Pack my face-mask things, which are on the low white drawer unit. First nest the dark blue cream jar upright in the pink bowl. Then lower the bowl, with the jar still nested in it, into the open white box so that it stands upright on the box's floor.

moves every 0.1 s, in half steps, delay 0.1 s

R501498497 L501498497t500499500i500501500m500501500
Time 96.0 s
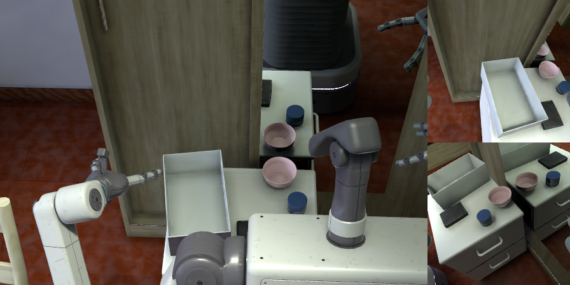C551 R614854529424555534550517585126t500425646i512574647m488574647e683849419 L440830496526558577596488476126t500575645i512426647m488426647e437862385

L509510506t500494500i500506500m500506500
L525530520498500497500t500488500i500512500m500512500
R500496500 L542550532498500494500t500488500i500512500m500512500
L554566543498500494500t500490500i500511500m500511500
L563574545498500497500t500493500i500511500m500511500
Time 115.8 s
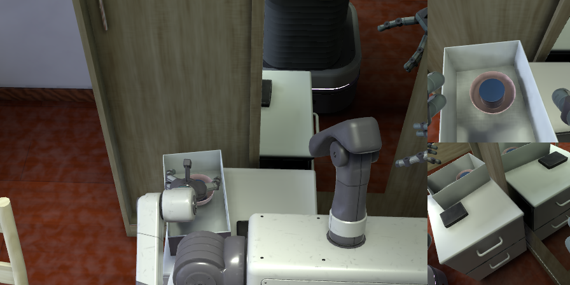C551 R614854529424555534550517585126t500425646i512574647m488574647e683849419 L476881527509562578599500488103t500561646i512441647m488441647e456876393

L499492498
hold
hold
hold
hold
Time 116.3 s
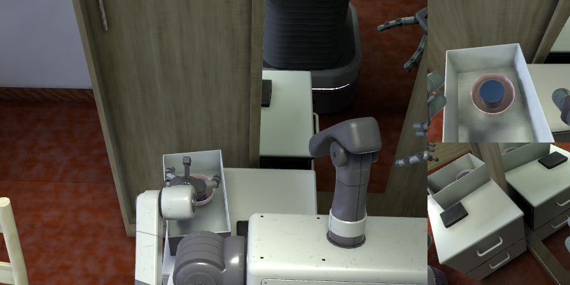C551 R614854529424555534550517585126t500425646i512574647m488574647e683849419 L476880527510562578599500488103t500561646i512441647m488441647e456876394

hold
hold
hold
hold
hold
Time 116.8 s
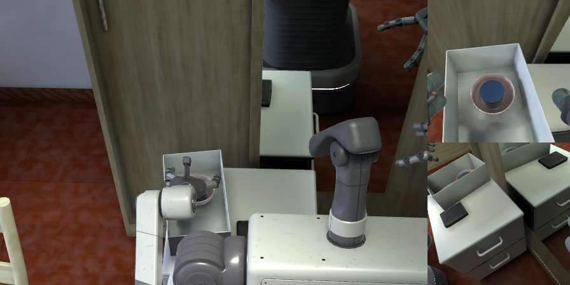C551 R614854529424555534550517585126t500425646i512574647m488574647e683849419 L476880527510562578599500488103t500561646i512441647m488441647e456876394

done
